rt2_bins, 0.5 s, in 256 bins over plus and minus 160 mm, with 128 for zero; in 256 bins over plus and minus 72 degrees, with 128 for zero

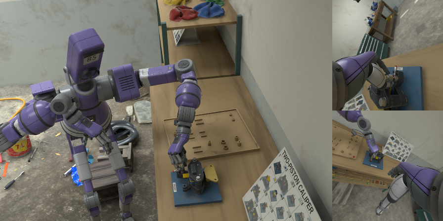R 481 -54 1089, 0 1 -100, 67 74 1, 96, tips 15 -12 123, 21 106 124, 4 106 125, -13 107 122. L 572 266 916, 39 12 -91, -36 93 -4, 9, tips 16 -30 124, 16 -63 126, 7 -45 63, -10 -42 56. Base. Camera 1690 -210 2014, -78 30 -55, 40 91 -7

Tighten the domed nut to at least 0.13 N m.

0 128 128 128 128 128 128 0 128 128 128 128 128 128 128 128 128 128 128 128 129 127 128 128 128 182 224 127 128 128 128 126 128 128 130 135 128 130 133 128 128 128
